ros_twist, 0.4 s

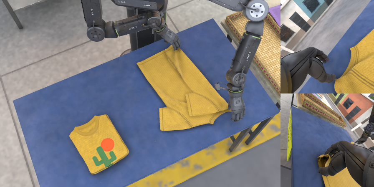R 94 176 822, 0 0 -100, 20 98 0, 44, tips 13 11 105, 18 68 105, 3 68 105, -11 68 102, -23 70 92. L 438 518 822, 2 1 -100, -93 -37 -2, 45, tips 12 -11 104, 17 -68 106, 4 -68 105, -11 -68 102, -23 -70 92. Base. Camera 1095 270 2268, -42 -12 -90, -20 98 -4

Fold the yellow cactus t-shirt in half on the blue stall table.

right_twist: {linear: {x: 0.029, y: -0.024, z: 0.043}, angular: {x: 0.00, y: -0.01, z: 0.43}}
right_gripper: {position: 0.043}
right_thumb: {thumb_x: 0.000, thumb_y: 0.000, thumb_z: 0.000}
right_index: {index_x: -0.002, index_y: -0.002, index_z: 0.000}
right_middle: {middle_x: 0.000, middle_y: 0.000, middle_z: 0.000}
right_ring: {ring_x: 0.000, ring_y: 0.000, ring_z: 0.000}
right_little: {little_x: 0.000, little_y: 0.000, little_z: 0.000}
left_twist: {linear: {x: 0.019, y: -0.024, z: 0.077}, angular: {x: 0.00, y: 0.05, z: -0.27}}
left_gripper: {position: 0.045}
left_thumb: {thumb_x: 0.000, thumb_y: 0.000, thumb_z: 0.000}
left_index: {index_x: 0.000, index_y: 0.000, index_z: 0.000}
left_middle: {middle_x: 0.000, middle_y: 0.000, middle_z: 0.000}
left_ring: {ring_x: 0.000, ring_y: 0.000, ring_z: 0.000}
left_little: {little_x: 0.000, little_y: 0.000, little_z: 0.000}
cmd_vel: {linear: {x: 0.000, y: 0.000}, angular: {z: 0.000}}
